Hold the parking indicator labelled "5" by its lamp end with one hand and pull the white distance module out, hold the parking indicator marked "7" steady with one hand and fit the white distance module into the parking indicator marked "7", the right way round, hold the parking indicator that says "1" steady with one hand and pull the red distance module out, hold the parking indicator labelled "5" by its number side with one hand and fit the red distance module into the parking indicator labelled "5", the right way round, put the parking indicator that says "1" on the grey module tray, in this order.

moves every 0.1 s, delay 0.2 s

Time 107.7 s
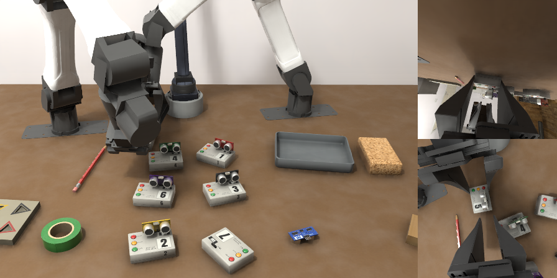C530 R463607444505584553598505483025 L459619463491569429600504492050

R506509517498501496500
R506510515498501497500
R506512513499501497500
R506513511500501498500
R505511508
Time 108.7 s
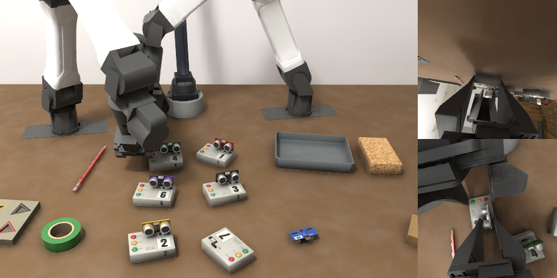C530 R463615453504584554599505485025 L459619463491569428600504492050

hold
R502501504501501499475
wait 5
R501494504502501499500 L510517506504500495500
R499487505 L516525516510502492500
R498481507504502499500 L524535525515502488500
R497476510506502499500 L532544533520502484500
R497473512507502499500 L538549537522502481500
R497470514508502500500 L542552539524502480500
R497468515509503500500 L542552539524502480500
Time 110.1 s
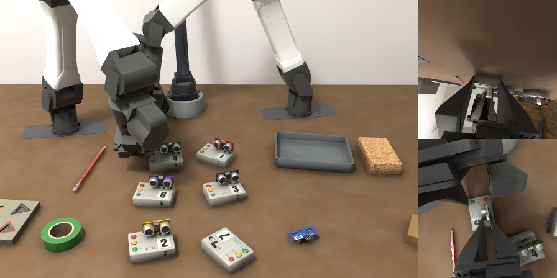C530 R463615453505584554599505484013 L459619464491570429600504491050

R497467516510503500500
R497467516
hold
hold
hold
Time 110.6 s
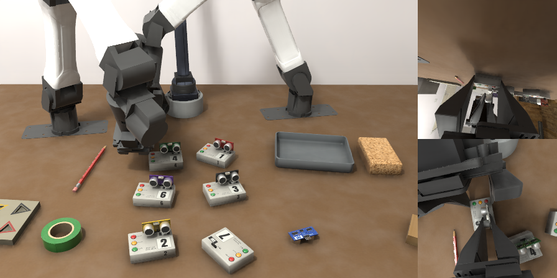C530 R463611455505583556598505483013 L460620464491571430600503491050

L539549536522501481500
L525535524515501487500
L510516510507501494500
L502503502501500499500
L500501501501500500500
hold
L501502502501501499500
hold
R503493499
R502497500500500499500
R500500500500500500500
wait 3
L501504503
hold
hold
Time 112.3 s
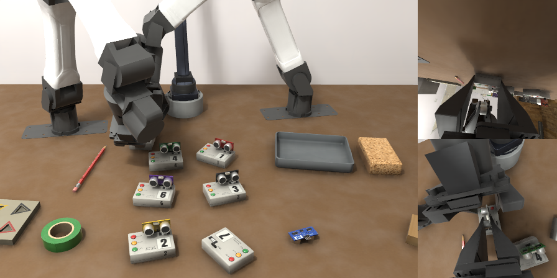C530 R461608457503579561598509483013 L459619463491569429600504491050

L501504502502500499511
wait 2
L501504503
R499499495 L502504503
R496497486500499501500 L503504503502501498500
R494496476500501501500 L502494504502500499500
R492495465499506500500 L500478507501500501500
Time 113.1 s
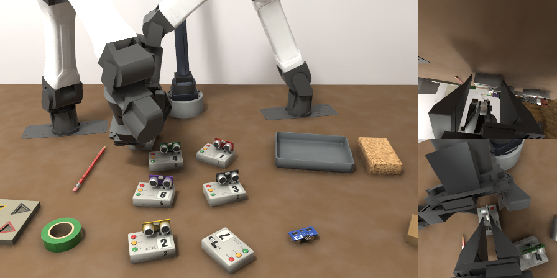C530 R461608457503579561598509483013 L459619463491569429600504491061

R489494456497513499500 L500468510503500501500
R485492449494522497500 L498462511506500502500
R478490443492530495500 L498468512513501499500
R469488439492535495500 L501484510522502493500
R462486438490538495500 L505499505531503489500
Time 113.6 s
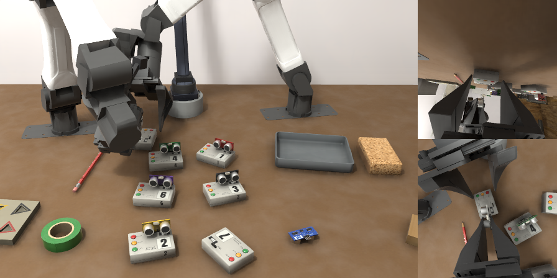C530 R459607444514581557594507468013 L460615464493571430600502492061

R458486441490538495500 L508507499538502487500
R457488449491536496500 L510512492541501487500
R458490457492532497500 L510512492541501489500
R461491465493528498500 L507507494538501494500
R465491472493524498500 L502504496531501498500
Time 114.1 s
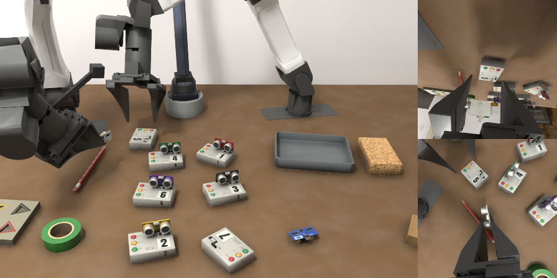C530 R443605425538584540571501430013 L458611461497588453600500493061

R469491478493521498500 L501507497524501500500
R474490482494518498500 L502517500
R480491486494514499500 L504523502511501498500
L504521504
L504518504
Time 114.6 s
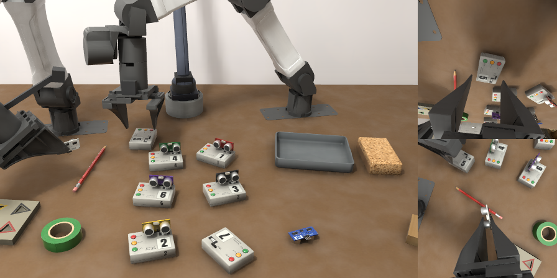C530 R430604417547585525550498413013 L459613456498598479600501495061

hold
hold
L503512501502501498500
L502511501
hold
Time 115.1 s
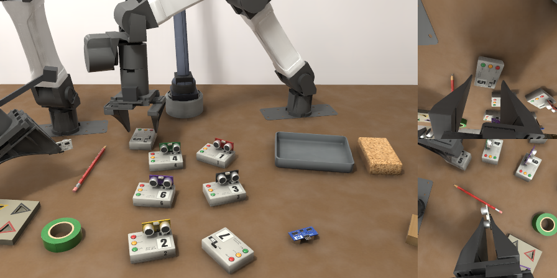C530 R428603416547585522546497411013 L459615457498598482600501495061

hold
L501515501502501499500
L499518500501501500500
L499521500501502501500
L500522500
L500521500
L500519500
L501515500
